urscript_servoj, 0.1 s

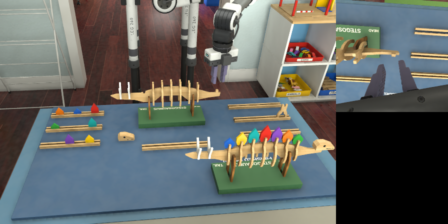R joints -84 102 92 120 81 82 128, 625 171 190, 0 0 -100, -30 95 0, 26. Torso joints 661. Base. Camera 1569 -99 739, -81 7 -59, 8 100 1
servoj([-1.4691, 1.7772, 1.6003, 2.0930, 1.4076, 1.4396, 2.2297])
rq_move(194)
set_torso([0.661])
set_base([0.000, 0.000, 0.0000])

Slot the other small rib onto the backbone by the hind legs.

servoj([-1.5042, 1.7698, 1.6264, 2.0257, 1.4171, 1.4307, 2.1654])
